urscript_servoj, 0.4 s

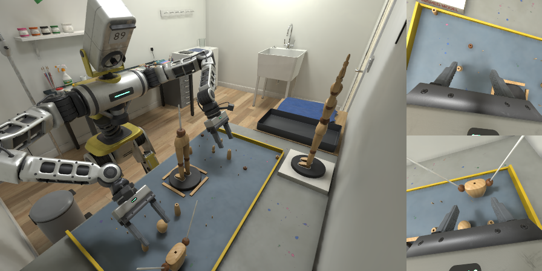R joints 100 59 -121 111 -151 45 84, 558 -271 100, 78 2 -63, 2 -100 0, 74. L joints 112 42 -119 108 -108 60 72, 529 180 142, 50 0 -87, 0 -100 0, 75. Torso joints 394. Base. Camera 867 -454 643, -49 68 -55, 82 58 -2
servoj([1.7389, 1.0347, -2.1135, 1.9423, -2.6343, 0.7884, 1.4723]) # right
rq_move(84) # right
servoj([1.9586, 0.7365, -2.0796, 1.8836, -1.8860, 1.0386, 1.2606]) # left
rq_move(81) # left
set_torso([0.394])
set_base([0.000, 0.000, 0.0000])

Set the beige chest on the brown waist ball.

servoj([1.7063, 1.0368, -2.1032, 1.9212, -2.6786, 0.7816, 1.5062]) # right
